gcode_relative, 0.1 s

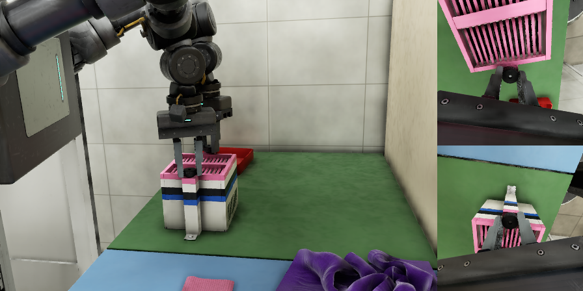R 407 -14 140, 0 0 -100, -99 -17 0, 26. L 438 158 140, 0 0 -100, -83 55 0, 26. Base. Camera 501 -851 419, -4 96 -27, 100 3 -5

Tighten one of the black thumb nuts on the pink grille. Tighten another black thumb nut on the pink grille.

T1 G91 G1 X0.0 Y0.0 Z0.0 A0.0 B0.0 C0.0 S0.0
T2 G91 G1 X0.0 Y0.0 Z0.0 A0.0 B0.0 C0.0 S0.0
